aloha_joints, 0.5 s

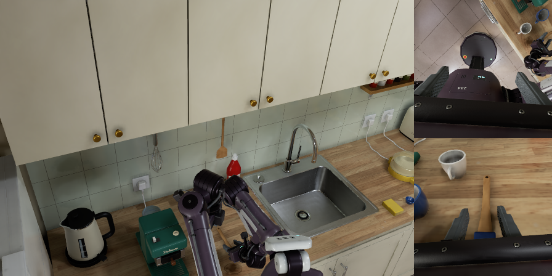R joints 118 24 147 140 49 -82 -31, 335 -445 35, 67 -55 -50, -64 -77 0, 46. L joints 164 7 -118 71 45 115 -77, 306 -37 556, 0 0 -100, 0 -100 0, 110. Torso joints 754. Camera 51 702 1489, 27 -76 -59, -94 -35 2
[2.864, 0.130, -2.055, 1.233, 0.788, 2.009, -1.337, 1.00, 2.054, 0.423, 2.561, 2.452, 0.863, -1.423, -0.538, 0.42, 0.754]

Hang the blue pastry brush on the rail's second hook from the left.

[2.864, 0.130, -2.054, 1.233, 0.787, 2.010, -1.338, 1.00, 1.897, 0.396, 2.562, 2.386, 1.148, -1.462, -0.707, 0.42, 0.754]
